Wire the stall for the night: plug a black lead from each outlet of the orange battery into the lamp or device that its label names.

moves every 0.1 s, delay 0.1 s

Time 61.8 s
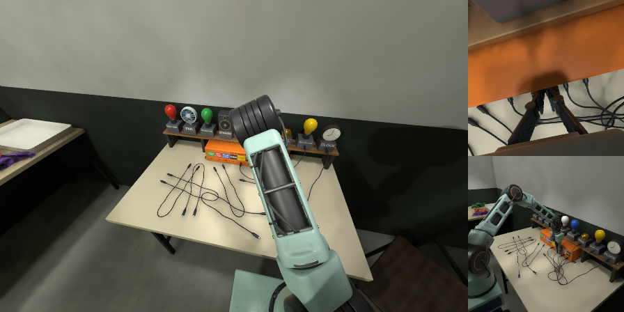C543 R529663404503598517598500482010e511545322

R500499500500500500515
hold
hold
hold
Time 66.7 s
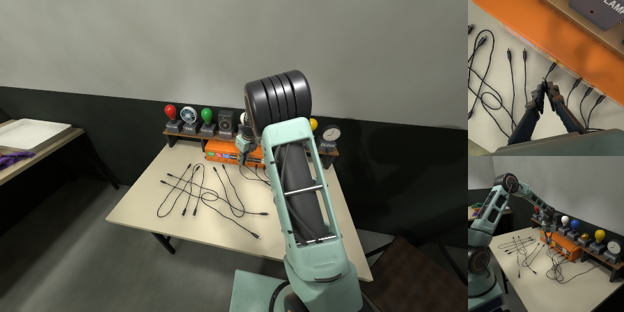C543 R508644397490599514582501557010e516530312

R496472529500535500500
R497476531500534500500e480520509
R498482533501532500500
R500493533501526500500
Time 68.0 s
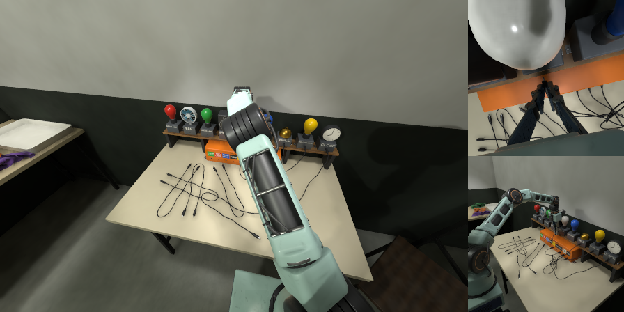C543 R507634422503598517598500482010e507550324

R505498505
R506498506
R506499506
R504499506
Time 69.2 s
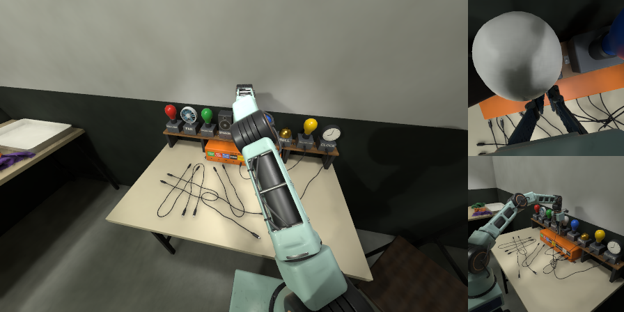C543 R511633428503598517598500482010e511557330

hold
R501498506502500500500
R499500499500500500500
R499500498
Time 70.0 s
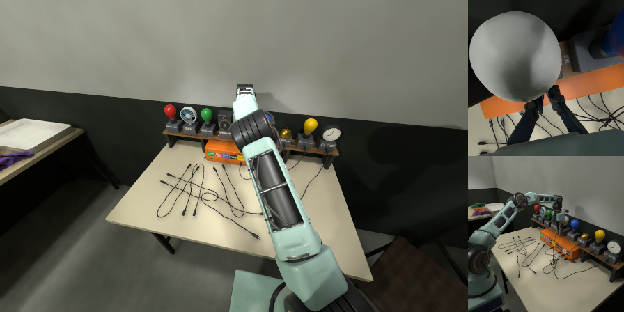C544 R510633427502599517598501482013e511556328

R501499499
R500492497500498500500
R498485493500497500500
R493483479500494500500
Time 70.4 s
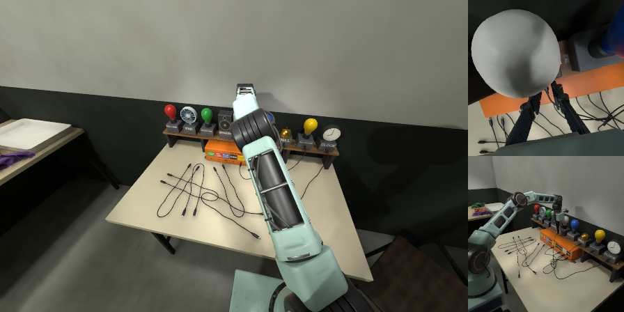C544 R510633427502599516598501482025e511554327

R487484463500490500500
R481489450500488500500
R477496446499488499500e484459457
R468501455499487499500e484473464
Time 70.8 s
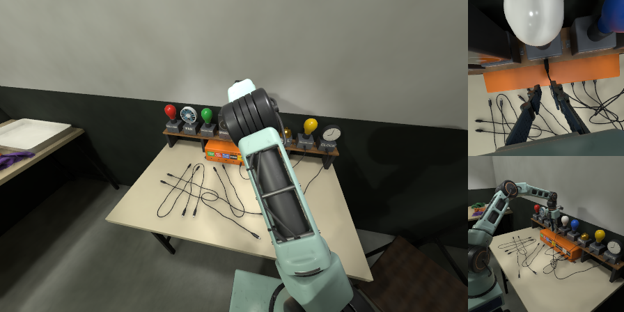C543 R506626415500598517600501494025e507537314

R459504468499486499500
R459519490499486499500
R465534511499486500500
R477548519499487500500
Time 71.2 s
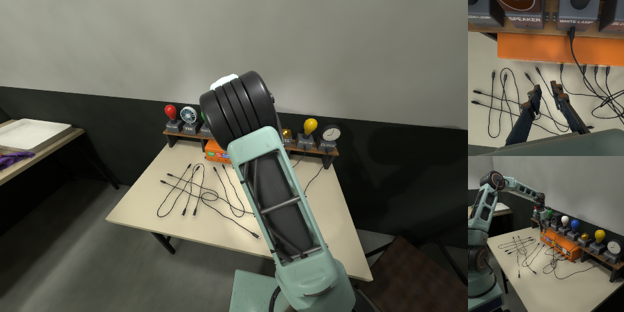C543 R489628398497598517599500517025e500530304

R489551518500488500500
R495546513500490501500
R497538509500493501500
R499527505501495501500
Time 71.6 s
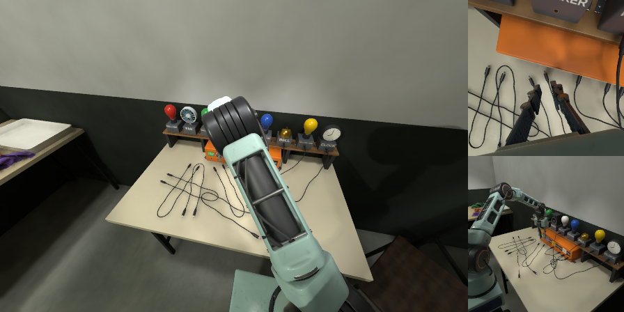C544 R482649405495599515594500535025e498544315

R500516502501497501500
R501507500
hold
hold
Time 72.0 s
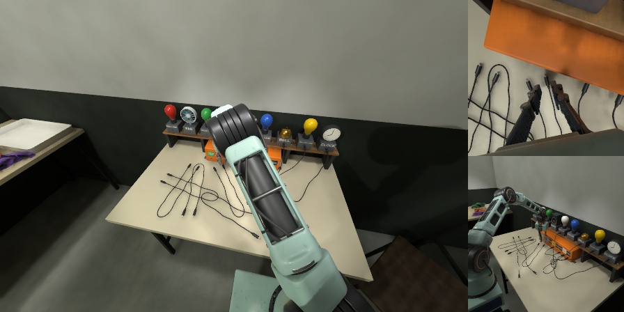C543 R482657406493599515592500540025e499548318

hold
R500504501
R501509502
R502516504500501499500
R502520504e495514505
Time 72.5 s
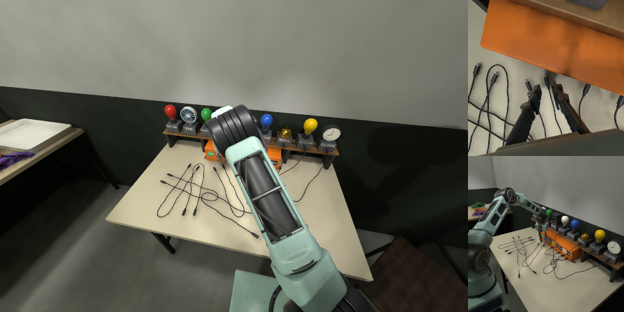C543 R482658406493599515592500539025e499549319

R501520503501501500500
R501515501
R501511500
R500507500500500500474
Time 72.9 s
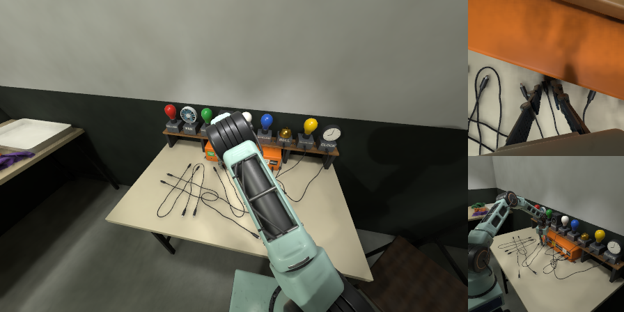C543 R483667408494598516592500538025e498554321

hold
hold
hold
hold
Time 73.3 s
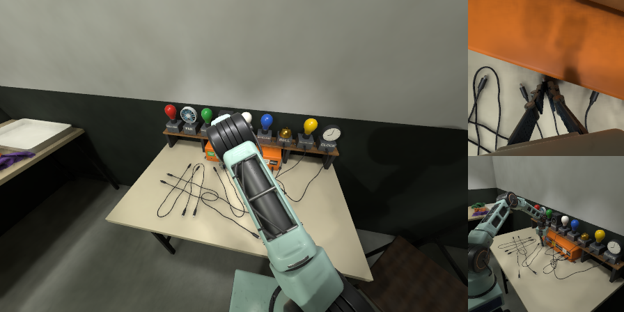C543 R482668408493598516592500538011e498555322

hold
hold
hold
R502495500500501500500
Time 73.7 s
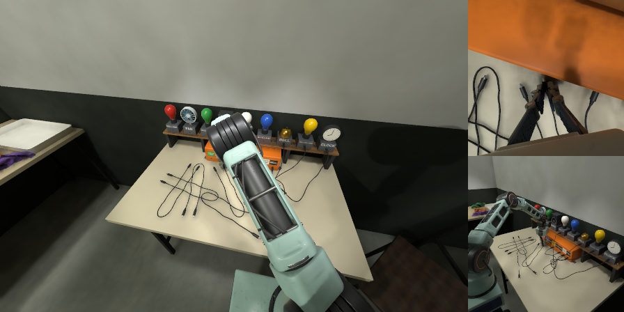C543 R482668408493598516592500538010e498554322

R501487499500504500500
R498477494500512500500
R496475488499521499500
R495484484499528499500
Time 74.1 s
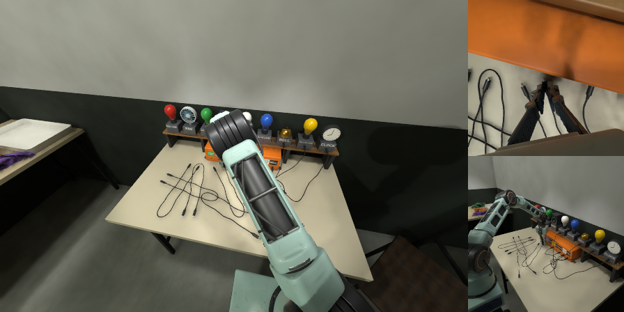C544 R482664407494598517594500533010e497551319

R496496487500530500500
R499507500500524500500
R502512513499516500500
R503513516500509500500
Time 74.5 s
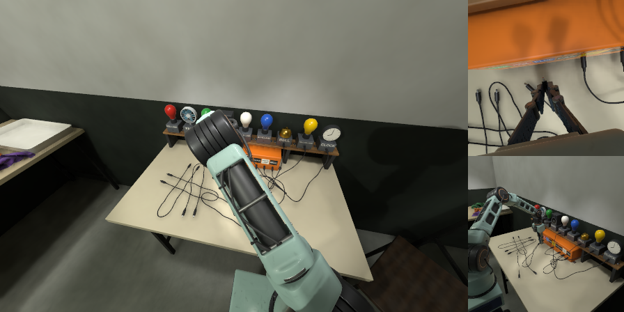C543 R481660403502598517600500490010e489550314

R503508512501504500500
R501503506
hold
hold
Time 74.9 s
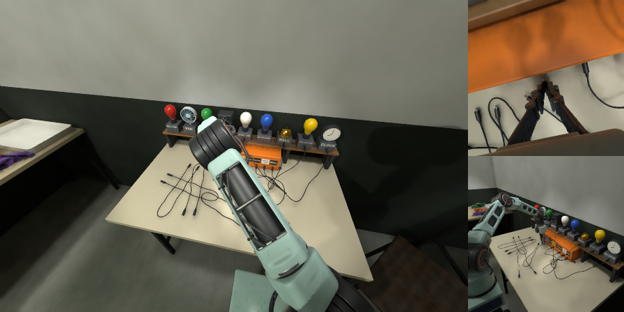C543 R482664408504599517598500481010e489557317

hold
hold
R501499502
R503498503
R504498504
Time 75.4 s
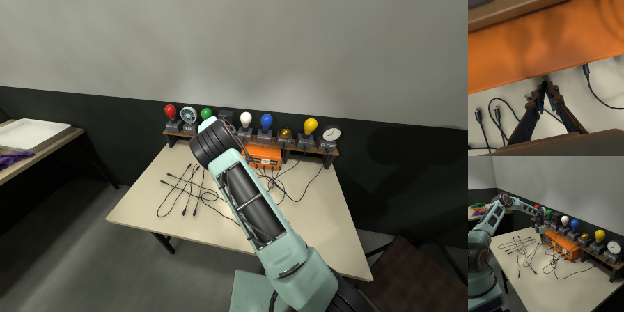C543 R482663408503598517598500482010e489557317

R504498504
R503498505
R502499507501500500500
R501499508
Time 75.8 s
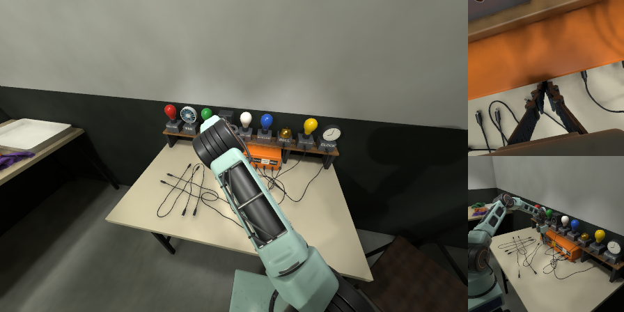C543 R484663410503599517598500482010e491557319

R501499509502500500500
R502499511503500500500
R502498513e498505501
R503498515504500500500e499505503
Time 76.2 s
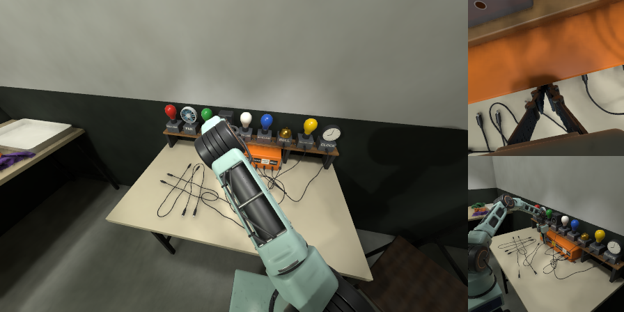C543 R484663412504598517598500482010e491559320

R503497517
R503497515
hold
hold
R501498507502500500500
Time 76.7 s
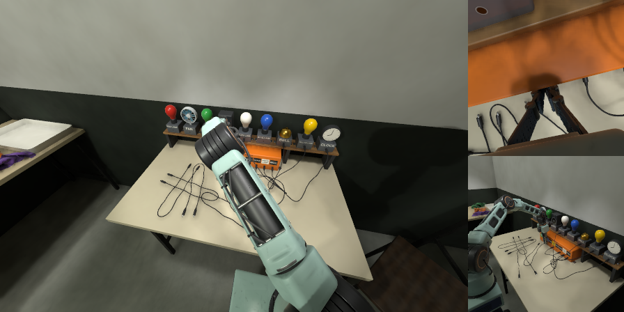C543 R484663413504599517598500482010e491561321

R500499501500500500500
R500500499
R500500499500500500515
hold
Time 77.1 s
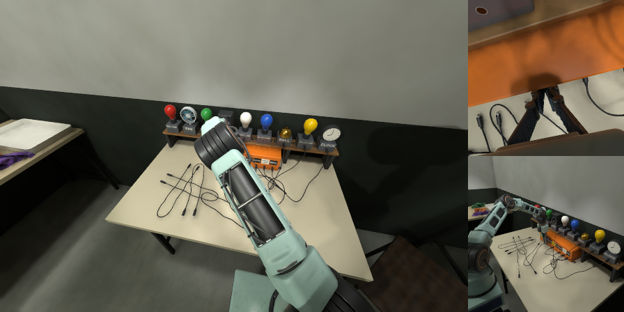C544 R484663412503599517598500482010e491560320

hold
hold
R500498500
R500491498500504500500
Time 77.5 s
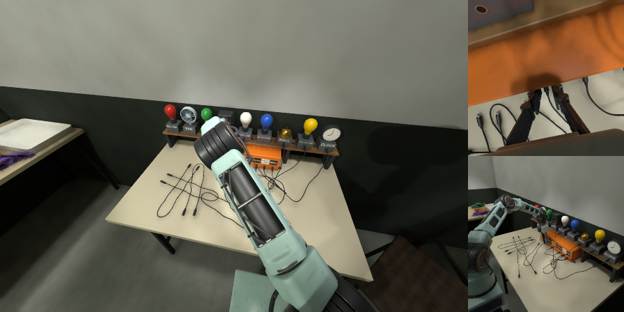C543 R484663412503599517598500482025e491560320

R499481495500509500500
R499466488500515500500
R500452483500520500500
R502445477500523500500
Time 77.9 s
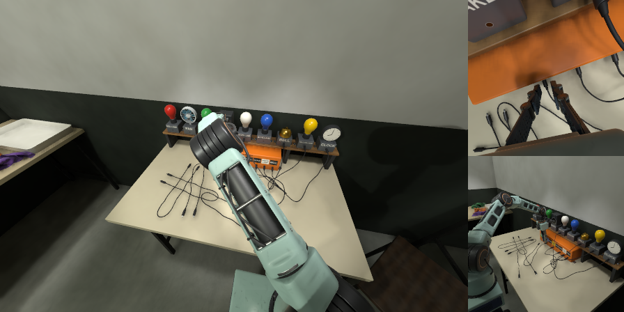C544 R484654409505599516595500469025e490554316

R505444472499524500500e492470470
R510453461499526500500
R515464452499527500500
R520479445499526499500
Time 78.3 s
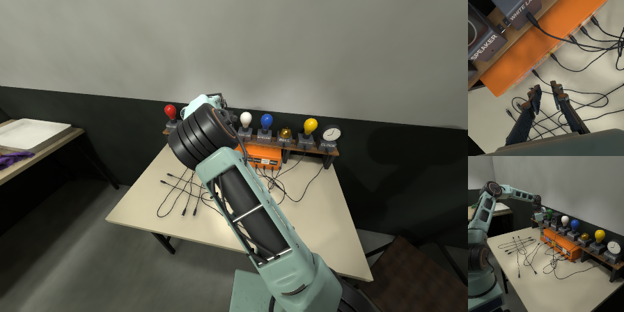C544 R486631396510599513577501437025e487540302

R523492441499525499500
R524498439499524499500
R525500439499523499500e502478458
R525501440499523500500e503481459
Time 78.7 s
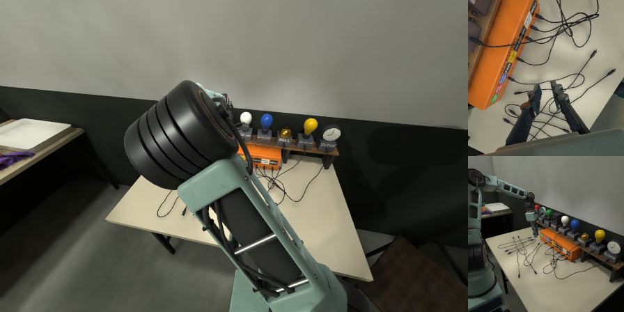C543 R496626371514599509548501412025e487526283

R524501440499524500500
R524503439499524499500
R524508440499524499500
R523519443498525499500
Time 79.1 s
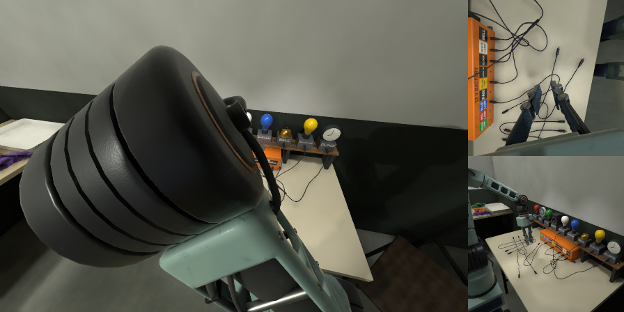C543 R507626345516599504514502401025e491517265

R521530447498526499500
R517540455499525499500
R513546463500523499500
R511544472499521499500
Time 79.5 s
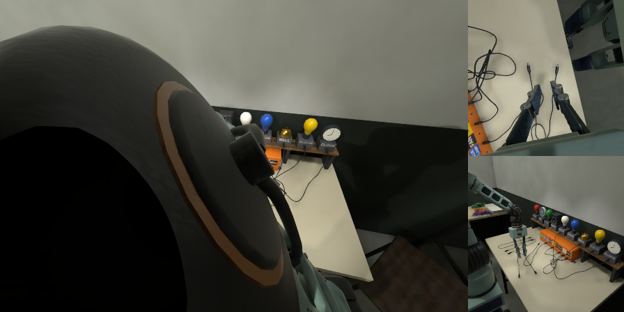C543 R517638323516599497477501403025e490516257

R507536481499519500500
R504526490500514500500
R502517496500510500500
R500508499
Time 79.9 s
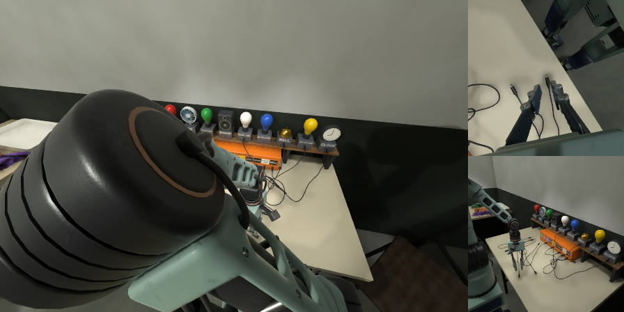C544 R520655314515599492450500413025e483522265

hold
R499500500500500500500
hold
hold
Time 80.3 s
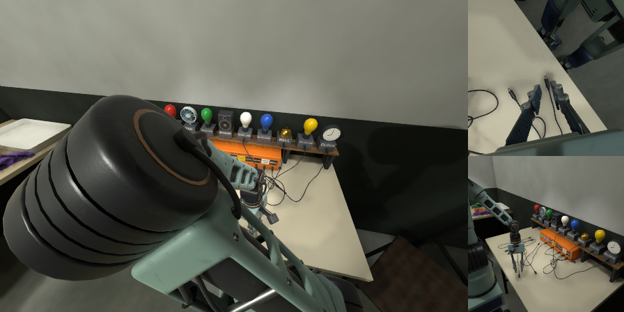C543 R520657313515599491446500416025e482524267

hold
R500504500e497503503
R499510500500501500500e495506507
R499516500500502500500e494509513
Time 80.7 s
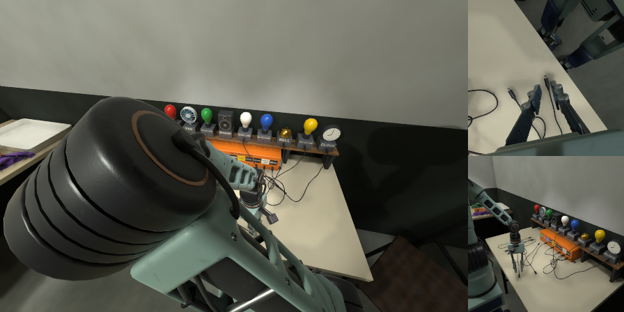C543 R520658313515599491447500415025e481524267

R499520499500502501500e494510516
R499519499e495510516
R499516500e497508513
R500511500e498505510
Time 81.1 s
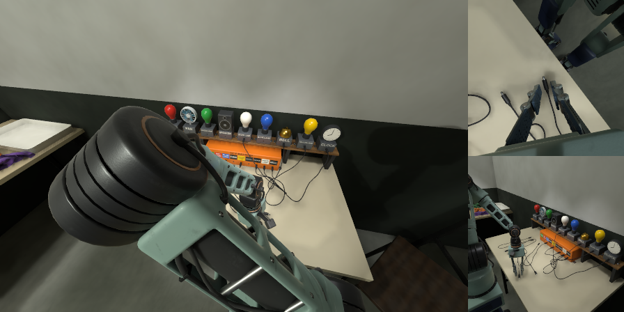C544 R520666313514599490444500417025e479529274

R500507500501500500474e499503506
R500504500e500501503
Re500502503
hold
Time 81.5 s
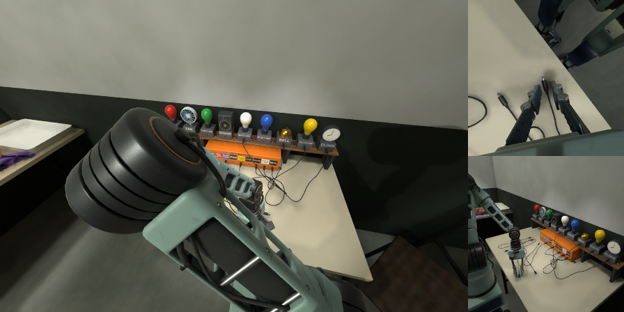C543 R519669313513599491445500417022e478530276

hold
hold
hold
hold
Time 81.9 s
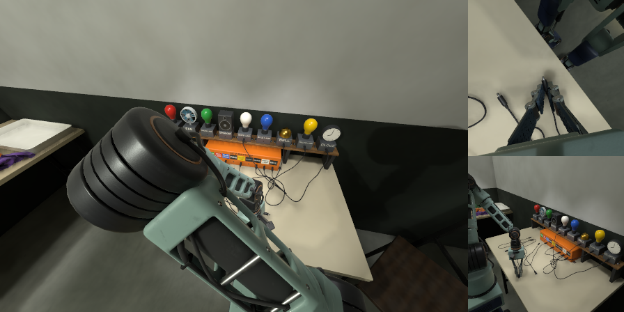C543 R519669313513599491444500417010e478530276

R500494500500497499500
R500484502500492499500
R499469510500483500500
R498458520499476500500
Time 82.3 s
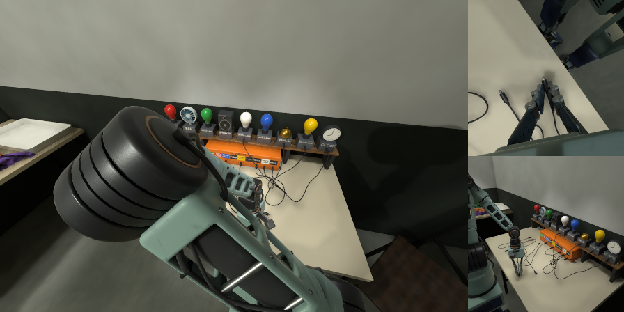C544 R519665313515599492449501414010e479528273

R496455533499470500500
R495458543500466499500
R495467552500465499500
R494477558500464499500
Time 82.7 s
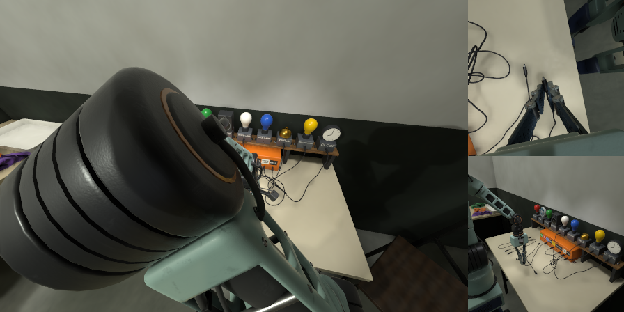C543 R518649324516599497484500401010e488519265

R494487563500464500500
R493495564501465500500e506509536
R493504562501465500500e505513538
R492512560501464500500e508515542
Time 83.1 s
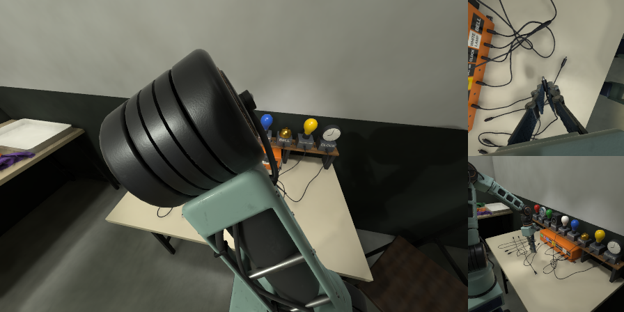C543 R514640353516598507543499410010e491520278

R493522557501464501500e511518545
R495531554501465501500
R498537550502467501500
R502536547502471501500
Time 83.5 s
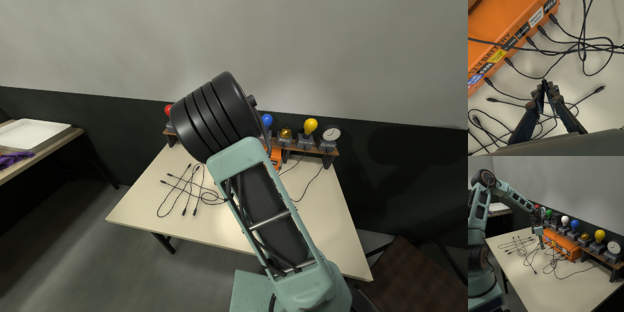C543 R511649378511599513583498445010e495529298

R507529541501478501500
R511520534501484501500
R510512524501490501500
R507507515501495501500
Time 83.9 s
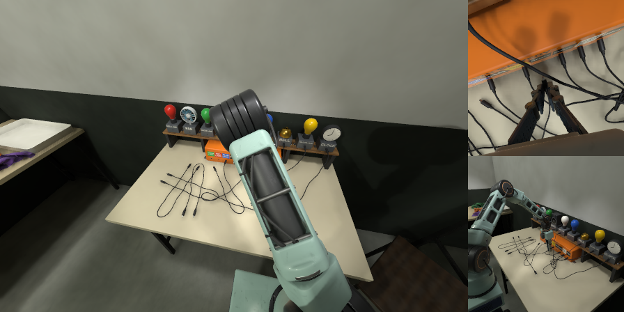C544 R513661395505599516597499474010e503540315

R503503507501498500500
hold
hold
hold
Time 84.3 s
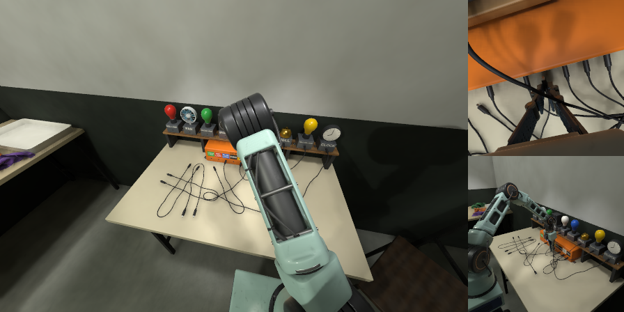C543 R515664401503598518598500482010e506542318

hold
R502499501
R504499503
R505499504
R505499504
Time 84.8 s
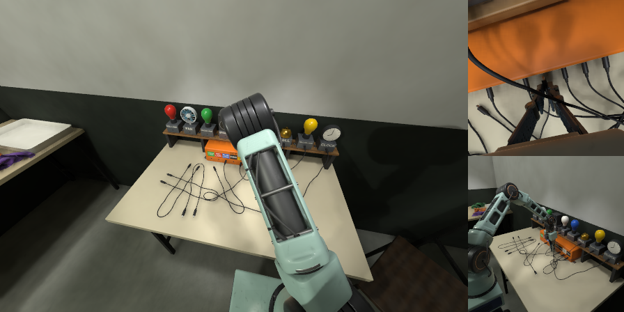C543 R516663401504598518598500482010e506542318

R504499506
R502499507501500500500
R501499507502500500500
R502499509
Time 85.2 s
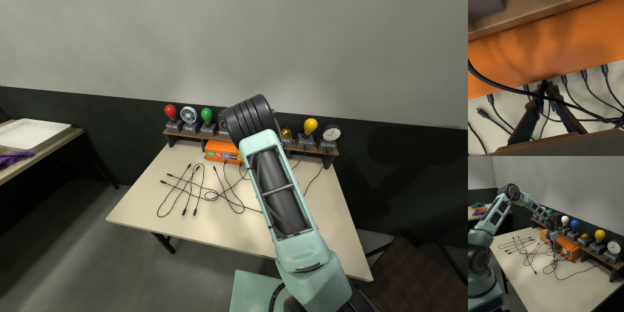C543 R518663404504598518598500482010e507543320

R502498511502500500500
R502498513503500499500
R503498515504500499500
R503497516
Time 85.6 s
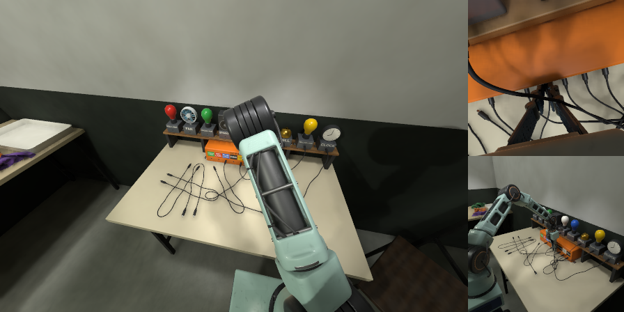C543 R518663406504598518598499482010e507545321

R503497514
hold
hold
R501498507503500500500
R500499501501500500500
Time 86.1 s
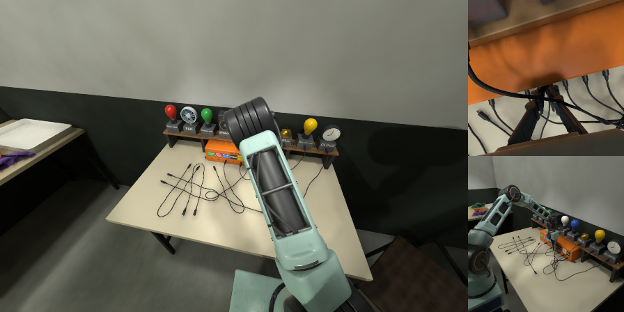C543 R518663406504598518598500482010e508545322

R500499500500499500500
R500499500500499500515
hold
hold
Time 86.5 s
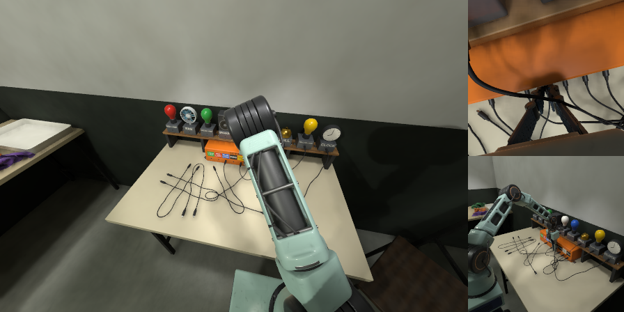C543 R518663405503598518598500482013e508544321

hold
R500499499
R499492496500499500500
R495482494500497500500e497488490
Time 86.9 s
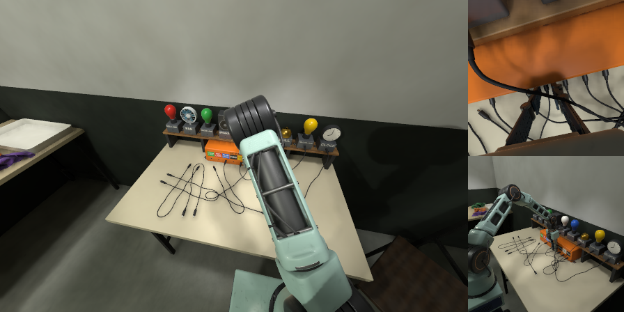C544 R518662405503598518598500483025e508544320

R487466494500494500500e496481484
R479454494499491500500e498477480
R474445498499489500500e499478479
R468444501499487500500e498482482
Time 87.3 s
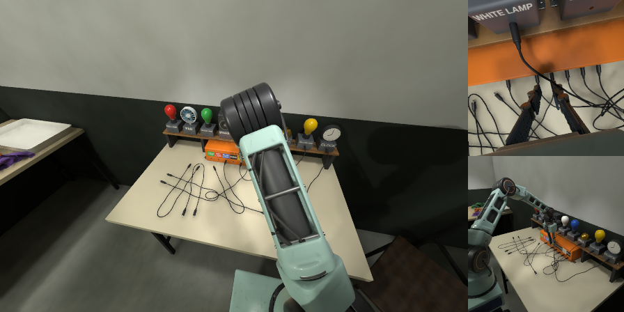C543 R511646402501598518600500493025e507536314

R459452503499486500500e495490487
R451465504500486500500e491498493
R446493504500486500500e486510502
R446522504499486501500e482521510
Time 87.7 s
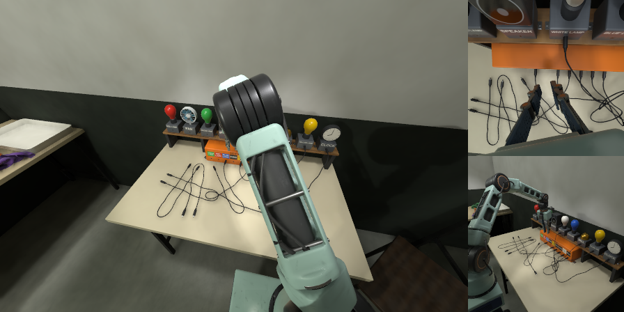C543 R492627403498598518599500514025e505531308

R454543504499487501500e482527515
R463551504500488500500e486528516
R473549502501489500500e490526514
R482542502501491501500e493522511
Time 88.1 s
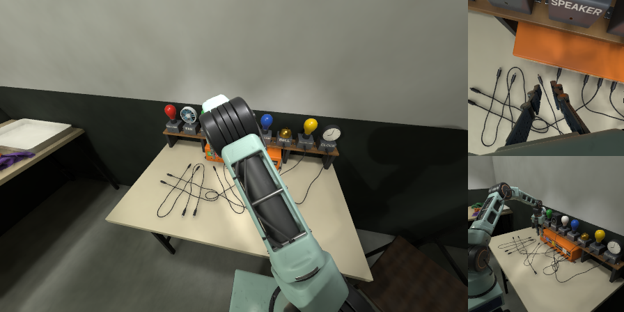C543 R473645404495599516594500533025e497542313

R491529501500494501500e497515508
R497519500500496501500
R499509500
R500503500
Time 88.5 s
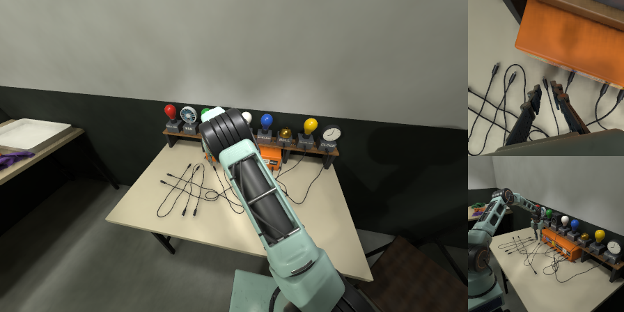C544 R470657404493599515591500541025e495549317

R500500500
hold
hold
R500504500
R500510500
